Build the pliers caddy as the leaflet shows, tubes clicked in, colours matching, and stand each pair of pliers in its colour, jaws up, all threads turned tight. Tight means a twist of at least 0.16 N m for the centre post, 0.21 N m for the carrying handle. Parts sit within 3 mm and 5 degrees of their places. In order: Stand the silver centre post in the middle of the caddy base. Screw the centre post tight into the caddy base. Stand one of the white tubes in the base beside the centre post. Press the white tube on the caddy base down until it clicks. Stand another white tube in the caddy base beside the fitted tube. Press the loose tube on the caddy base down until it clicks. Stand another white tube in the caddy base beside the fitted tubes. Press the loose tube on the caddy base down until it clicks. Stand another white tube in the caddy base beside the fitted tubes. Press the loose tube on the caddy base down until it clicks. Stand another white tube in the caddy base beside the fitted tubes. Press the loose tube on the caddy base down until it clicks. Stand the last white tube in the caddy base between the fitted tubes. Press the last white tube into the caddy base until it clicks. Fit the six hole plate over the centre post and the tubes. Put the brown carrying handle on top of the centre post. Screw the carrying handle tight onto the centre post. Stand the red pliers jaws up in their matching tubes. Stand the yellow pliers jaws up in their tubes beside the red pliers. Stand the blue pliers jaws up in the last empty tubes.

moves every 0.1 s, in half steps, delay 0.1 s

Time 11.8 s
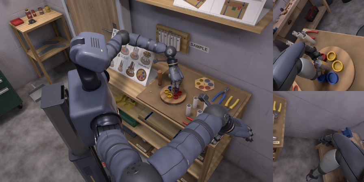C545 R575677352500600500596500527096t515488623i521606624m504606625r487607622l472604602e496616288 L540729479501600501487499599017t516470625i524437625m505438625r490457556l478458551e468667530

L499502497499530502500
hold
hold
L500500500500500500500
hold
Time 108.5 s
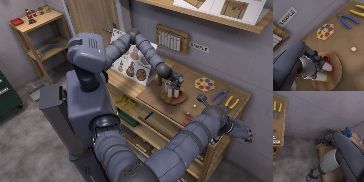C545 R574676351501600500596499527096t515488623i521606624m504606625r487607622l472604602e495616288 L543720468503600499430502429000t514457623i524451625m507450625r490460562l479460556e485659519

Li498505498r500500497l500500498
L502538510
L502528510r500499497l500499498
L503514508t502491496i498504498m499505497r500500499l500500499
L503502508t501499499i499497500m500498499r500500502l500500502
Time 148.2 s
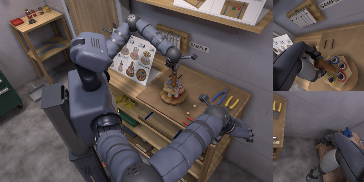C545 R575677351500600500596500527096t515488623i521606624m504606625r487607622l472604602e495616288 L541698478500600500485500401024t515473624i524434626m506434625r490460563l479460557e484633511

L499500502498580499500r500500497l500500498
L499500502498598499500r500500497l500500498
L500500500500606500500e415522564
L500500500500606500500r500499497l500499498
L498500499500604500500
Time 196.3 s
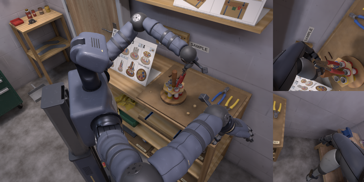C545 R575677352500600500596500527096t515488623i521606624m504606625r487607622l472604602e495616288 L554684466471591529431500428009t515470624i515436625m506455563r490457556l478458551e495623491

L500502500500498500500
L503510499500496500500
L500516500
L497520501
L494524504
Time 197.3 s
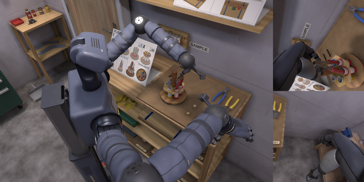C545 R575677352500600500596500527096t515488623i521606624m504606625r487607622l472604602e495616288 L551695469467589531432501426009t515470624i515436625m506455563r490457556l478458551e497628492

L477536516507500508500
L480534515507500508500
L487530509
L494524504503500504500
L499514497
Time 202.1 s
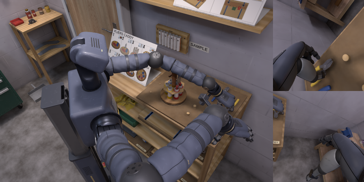C545 R575677352500600500596500527096t515488623i521606624m504606625r487607622l472604602e495616288 L611739438527592530426501567022t515479625i515427626m506457574r490460566l478461559e513671475

L498532499503502499500e500512491
L498536499e500520491
L500530500t500495500i500505500
L498520499t500494500i500506500
L498508499i500506500
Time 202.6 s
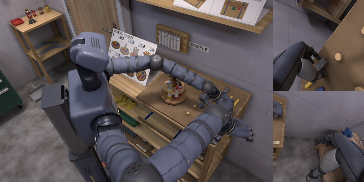C545 R575677352500600500596500527096t515488623i521606624m504606625r487607622l472604602e495616288 L611746438528591530426500568017t515476625i515430626m506457574r490460566l478461559e513675473

Lt500495500i500506500
Lt500495500i500506500
Lt500495500i500507500
Lt500500499i501508499
Lt501496499i501506498m500500499
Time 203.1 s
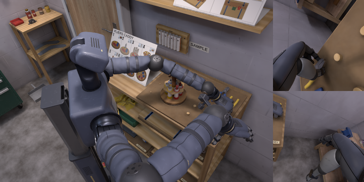C545 R575677351500600500596500527096t515488623i521606624m504606625r487607622l472604602e495616288 L611746438528591530427500568011t515472625i515435627m506457574r490460566l478461559e513675473

L501504503t501491498i502510497m500500497r500500498l501500498
Lt502487497i502511497r500500497
Lt501487497m500500497r500500497l501500497
Lm500500497r500500497
Lt501489497m500500497r500500497l500500498
L500500500i501511497m500500497r500500497l500500498
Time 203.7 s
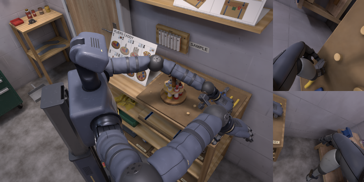C545 R575677351500600500596500527096t515488623i521606624m504606625r487607622l472604602e495616288 L611746438528591530426500568009t515471625i515437626m507457570r490460562l479460556e513675473

L500482500
L500460500t501490498i501510497m500500497r500499497l500499498
L500434500t501491498i502509497m500500497l500499498
L497420501t501494499i501506499
Re500500500 L497414501t501492498i501506498m500499499r499498500e498446514
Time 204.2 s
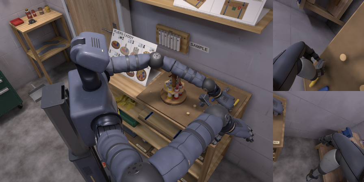C545 R575677352500600500596500527096t515488623i521606624m504606625r487607622l472604602e495616288 L611734438528591530426500568010t515472625i516437626m507456565r491459558l479459553e513668476

L498418499t501491498i501508498e500450509
L500428500i501509497e500458504
L500438500t500490497i501510497m500500499r500499499l500499499
L500450500t500488497i501511497
L498460499t501488497m500500498r500500498
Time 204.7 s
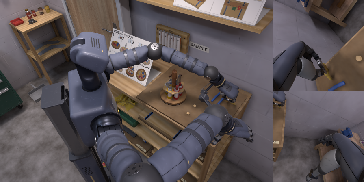C545 R575677351500600500596500527096t515488623i521606624m504606625r487607622l472604602e495616288 L611717438528591530426500568010t515471625i515437626m507456565r490457558l478459552e512657478

L498466499
L500468500m500499499r500500499l500500499
L500470500
L498470499
L498478499
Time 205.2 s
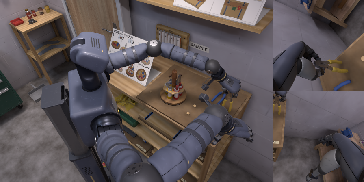C545 R575677352500600500596500527096t515488623i521606624m504606625r487607622l472604602e495616288 L611709438528591530426500568010t516471625i515436626m507455563r490457556l478458551e511654479

hold
hold
hold
L486494502500502500500t500483495i503517495
L469488505500504500500t501479493i504521492
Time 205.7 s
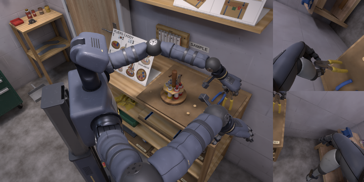C545 R575677352500600500596500527096t515488623i521606624m504606625r487607622l472604602e495616288 L611707438528591530427500568010t516471625i515436626m507455563r490457556l478458551e511653480

L451480510500506500500e474466550
L434476509500510500500t501479493i503521492e466458559
L422470510500512500500e459458565
L413468510499512502500e453464567
L408466512499512502500e446466568
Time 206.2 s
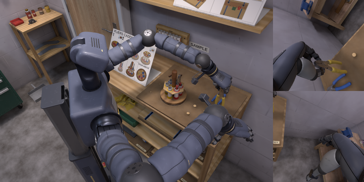C545 R575677352500600500596500527096t515488623i521606624m504606625r487607622l472604602e495616288 L595701440531591528432500574009t515471624i516437626m507455563r490457556l478458551e501643496

L408466512500514500500e444470562
L408466512499514502500e444476558
L406466511499514502500e441478554
L408464512501514503500e439480551
L408466512501514503500e438484548
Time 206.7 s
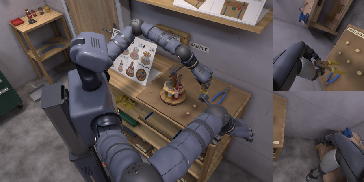C545 R575677352500600500596500527096t515488623i521606624m504606625r487607622l472604602e495616288 L567692444534591523443500582009t515471625i515437626m507455563r490457556l478458551e486636512

L408466512499514502500e437490545
L408466512500514500500e433492544
L409466515502514501500e432496541
L410466518501514503500e429502539
L413472530499514502500e421514542
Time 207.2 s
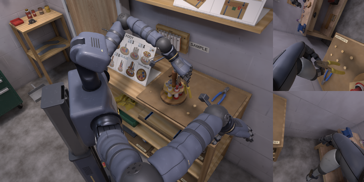C545 R575677352500600500596500527096t515488623i521606624m504606625r487607622l472604602e495616288 L545684448537591519453500588009t515471625i515437626m507455563r490457556l478458551e467635524

L420476544499516502500e413526545
L431482563499518502500e409540543
L441490574502520501500e409550539
L454496575501518503500e420548529
L464498567499516502500e434540518
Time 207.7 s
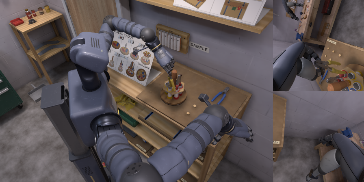C545 R575677352500600500596500527096t515488623i521606624m504606625r487607622l472604602e495616288 L526680463539591513468500595009t515471625i515437626m507455563r490457556l478458551e444645535

L476506551499512502500
L485512533502506501500
L495516515502502501500
L498514504
L500508500
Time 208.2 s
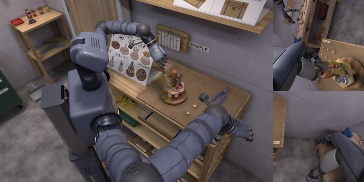C545 R575677352500600500596500527096t515488623i521606624m504606625r487607622l472604602e495616288 L522683472539591510475500597009t515471625i515437626m507455563r490457556l478458551e437651537

hold
hold
hold
L504502502500498500500
L508504502498494499500
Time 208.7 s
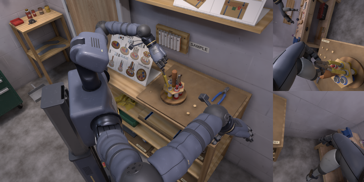C545 R575677352500600500596500527096t515488623i521606624m504606625r487607622l472604602e495616288 L522683472539591511475500597009t515471625i515437626m507455563r490457556l478458551e437651537

L510508502498494499500
L510512502498494499500
L510518502
L507524503
L509528504502500496500
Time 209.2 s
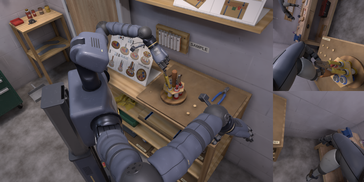C545 R575677352500600500596500527096t515488623i521606624m504606625r487607622l472604602e495616288 L525687473539592511470501595009t515471625i515437626m507455563r490457556l478458551e438652537

L514532504503500493500
L517536506502500490500
L521538508503500488500
L521538508503500488500
L521536508503500488500
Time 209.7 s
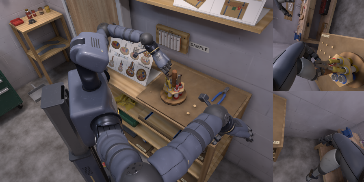C545 R575677352500600500596500527096t515488623i521606624m504606625r487607622l472604602e495616288 L530697475545588513470501595009t515471625i515437625m507455563r490457556l478458551e438655537

L519532507504500491500
L515526505503500493500e507500499
L507522503
L499516502502500496500
L494510499501500498500
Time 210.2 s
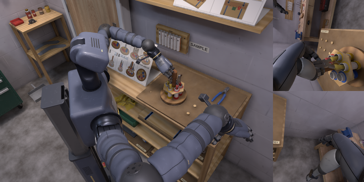C545 R575677351500600500596500527096t515488623i521606624m504606625r487607622l472604602e495616288 L534705476551585515470501596009t515471625i515437625m507455563r490457556l478458551e439657537

L490504498
hold
hold
hold
Lt501489497i502510497
Lt501500500i500501500
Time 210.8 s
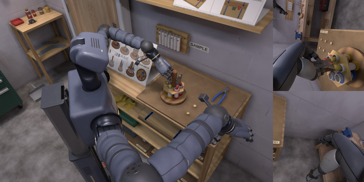C545 R575677351500600500596500527096t515488623i521606624m504606625r487607622l472604602e495616288 L532705476551585515470501596010t515471625i515436626m507455563r490457556l478458551e438657537

Lt500502500i500499500
Lt500503500i500498500
Lt500503500i500497500
Lt500506500i500493500m500500502r500501502l500501501
Lt500504500i500493499m500501506r500501504l501503503
L500500500i500496500l501502505
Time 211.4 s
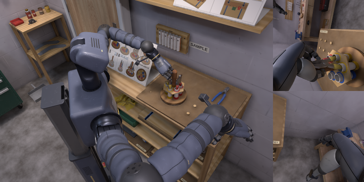C545 R575677352500600500596500527096t515488623i521606624m504606625r487607622l472604602e495616288 L532705476551585515470501596020t515477625i515429626m507455565r490458558l478460552e438657537

Li500499500m499500506r500501506
Li500501500m499500505r500501505
L500488500m500501505r500501505l500500502
L498468499m500500502r500500502
L500450500m500500502r500500502l500500502
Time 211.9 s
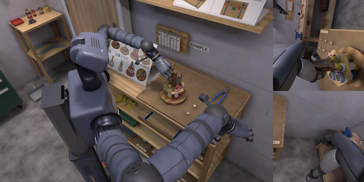C545 R575677352500600500596500527096t515488623i521606624m504606625r487607622l472604602e495616288 L532702476551585515470501596020t515478625i515428625m506456573r490460565l478461557e438657537

L500440500m500500501r500500501
L495438506497496505500l501500502
L487438514496486514500
L477454527492476521500
L469480538487468527500
